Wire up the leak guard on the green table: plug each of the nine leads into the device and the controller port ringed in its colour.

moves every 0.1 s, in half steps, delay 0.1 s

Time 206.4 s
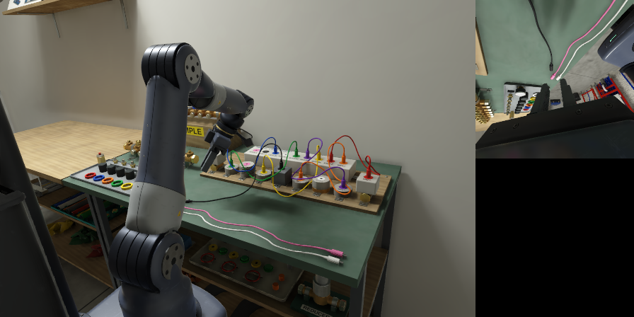C522 R465599474441580492513500401024e469513409

R461562493501534538500
R475554496502528530500
R487542498503518521500
R495534497503510513500
R499524497
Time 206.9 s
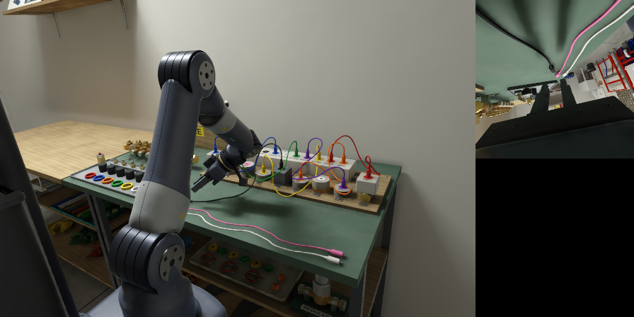C522 R457613473421561509488500401024e475517414

R499514497
hold
hold
hold
R481510502500500500494
R463522506
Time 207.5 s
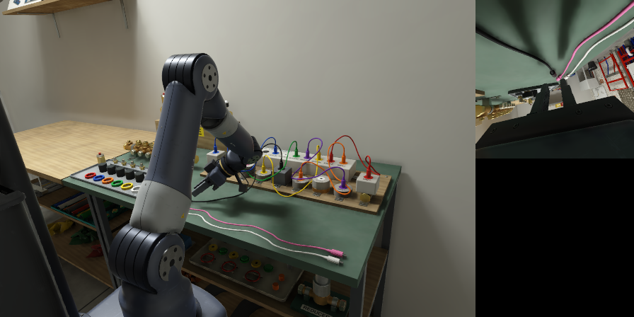C522 R457616473421560510487500401023e476519416

R459530506
R467532503
R479528501
R491518500
R498506499
